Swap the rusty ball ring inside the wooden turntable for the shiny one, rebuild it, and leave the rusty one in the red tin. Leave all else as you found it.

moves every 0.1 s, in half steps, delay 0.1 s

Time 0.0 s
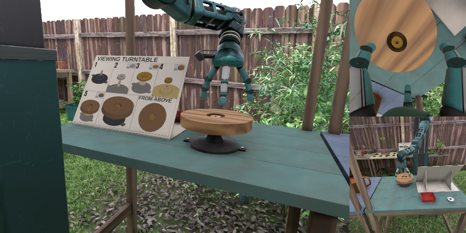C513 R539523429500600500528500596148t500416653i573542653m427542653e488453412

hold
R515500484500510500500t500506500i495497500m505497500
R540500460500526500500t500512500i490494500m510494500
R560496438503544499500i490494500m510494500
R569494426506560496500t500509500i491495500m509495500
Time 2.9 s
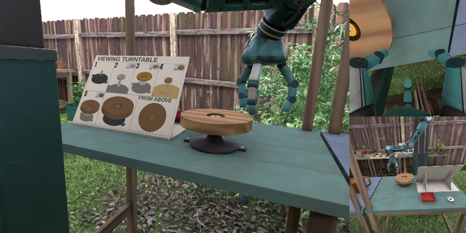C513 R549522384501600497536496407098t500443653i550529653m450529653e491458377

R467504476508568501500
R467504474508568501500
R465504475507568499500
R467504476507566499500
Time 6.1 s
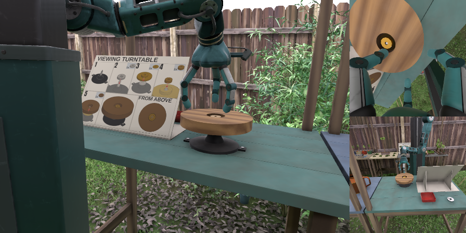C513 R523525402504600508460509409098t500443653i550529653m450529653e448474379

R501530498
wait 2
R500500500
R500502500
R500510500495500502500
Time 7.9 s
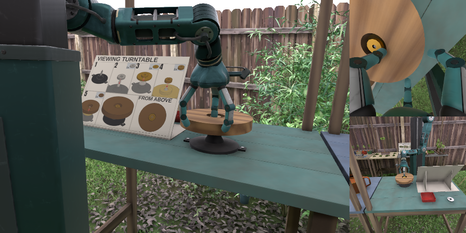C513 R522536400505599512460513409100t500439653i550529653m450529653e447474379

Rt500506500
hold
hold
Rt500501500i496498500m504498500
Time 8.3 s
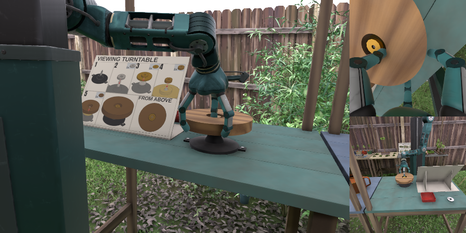C513 R522538400508598518460519410099t500441652i550529653m450529653e446475378

hold
hold
Rt500501500i496498500m504498500
Ri496498500m504498500
Ri496498500m504498500
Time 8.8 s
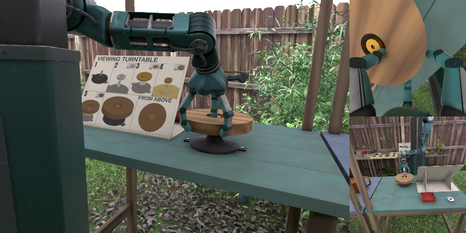C513 R522538400508598517460519410094t500440652i546527653m454527653e446475378

Ri496498500m504498500
Ri496497500m504497500
Ri496497500m504497500
Rt500506500i495497499m505497499
Rt500517499i484490496m516491496
Rt500527497i473484491m527484491
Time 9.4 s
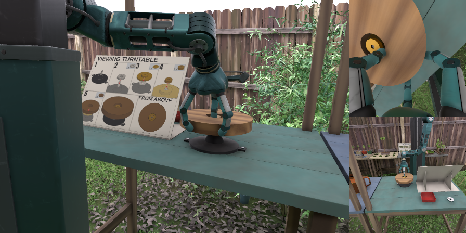C513 R522538400508598517460519410085t500440652i540523652m460523652e446475378

Rt500531496i470482489m530483490
R501498503i473484491m527484491
R503490503t500531496i475485491m524485491
R503476503i476484491m524485491
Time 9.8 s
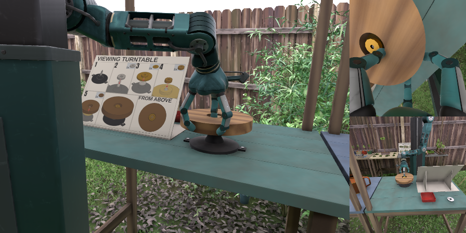C513 R522538400507598516460518410080t500439652i537521652m464521652e446475378

R503460503i476484491m523485491
R499448502i476484491m523484491
R497452501i476483491m523484492
R498472499i477483491m522484492
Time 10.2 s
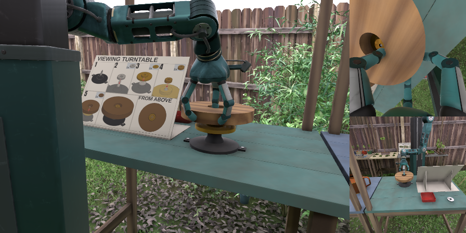C513 R523529401507598516460518410080t500439652i536521652m464521652e445475378

Ri477483491m522483492
Ri477482491m522483492
Ri478482491m521483492
R500496500505500498500i478481491m521482492
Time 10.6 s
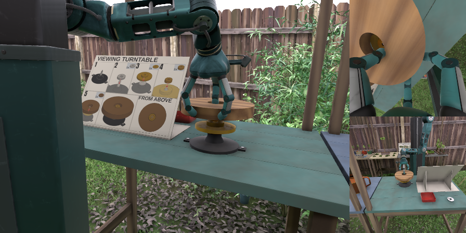C513 R523528400507598516460517410079t500439652i536521652m464521652e445475378

R501496498505502498500i478481491m521482492
R507492488504506500500i478480491m521482492
R519490475503512499500i479480491m520481492
R536490459503522499500i479480491m520481492
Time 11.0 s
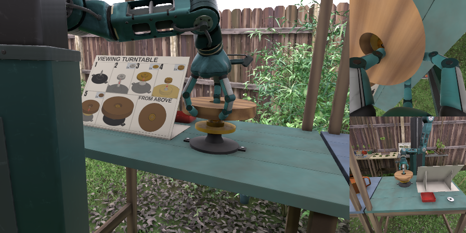C513 R525528398508598517456519412079t500439652i536521652m464521652e446474378

R549494444503530499500i479480491m520481492
R559498433503536499500i479480491m519481492
R561502430503538499500i480480492m519481492
R561518430503538499500i480479492m519481492
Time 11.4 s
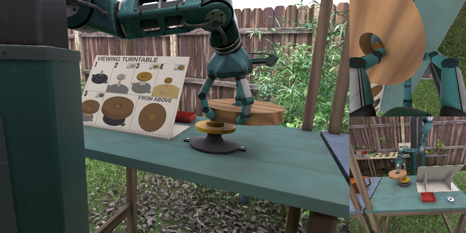C513 R536528385511598515436519426079t500439652i536521652m464521652e453473375

R557540435503536497500i480479492m519481492
R548566446502530496500i480479492m518481493
R540582456501524498500i481479492m518481493
R531586465501520498500i481479492m518481493
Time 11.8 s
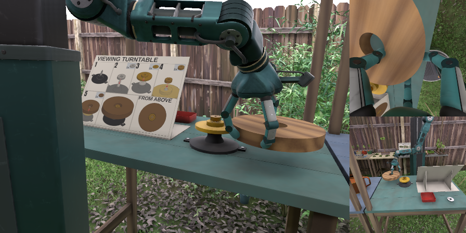C513 R547541372514598513420518442079t500439652i536521652m464521652e463469371

R526574474502516496500i481479492m517481493
R512554486i481479492m517480493
R502530494i482478492m517480493
R498512499500500496500i482478492m516480493
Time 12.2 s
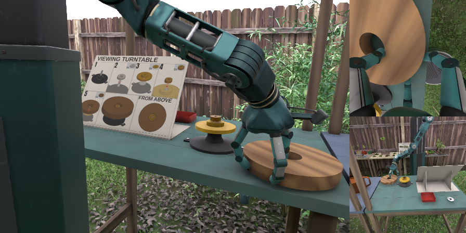C513 R550554369515598512417519448079t500439652i536521651m465520652e474463367

Ri482478492m516480493
Ri483478492m515480493
R497500501503500499500i483478492m515480493
Ri483478493m514480494
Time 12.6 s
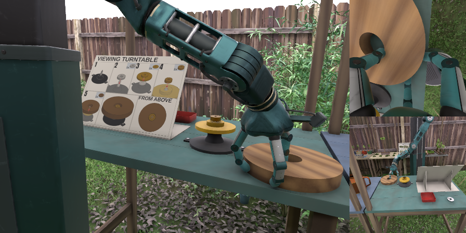C513 R550554368515598511416519448079t500439652i536521651m465520651e474463367

Ri484478493m514480494
R497502501501500498500t500524498i485487495m513489496
Rt500508500i496494499m504495499
R497500501t500499500i501500500m499500500
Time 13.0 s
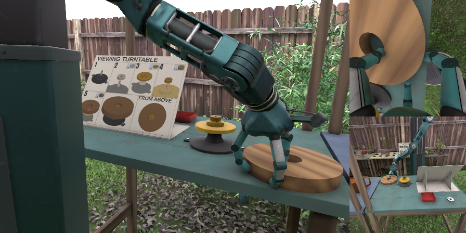C513 R550554368515598510416518448079t500438652i536521651m465520651e475463367

R499498502t500499500i501501500m499501500
R503494503t500499500i502501500m498501500
R503486503t500499500i502501500m498501500
R501476503t500496500i506504500m493504500
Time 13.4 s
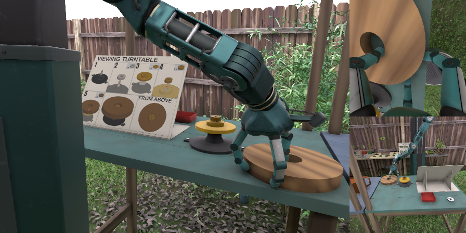C513 R551553369515598511416519449085t500436652i539523652m462522651e473464368

R500460500t500495500i515509500m484509500
R500450500t500498501i515509501m485509501
R498464499t500502501i509505501m490506501
R498488499499500502500t500505500m497502500
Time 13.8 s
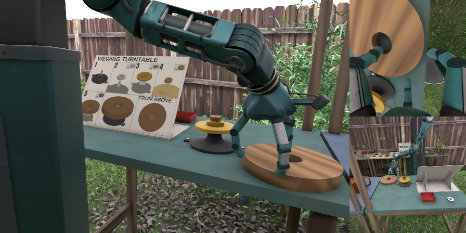C513 R551545369516598511416519449109t500432652i552530652m449530652e468467369

Rt500505500
Rt500505500
hold
hold
